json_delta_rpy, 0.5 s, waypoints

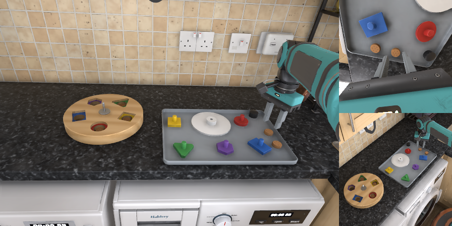R 639 -204 58, 1 0 -100, 91 42 1, 37. Camera 49 201 476, 83 -8 -55, -7 -100 5

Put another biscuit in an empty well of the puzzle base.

{"arm": {"position": {"x": 1.4, "y": -3.2, "z": -38.4}, "rotation": {"roll": -0.1, "pitch": 0.1, "yaw": -0.9}}}
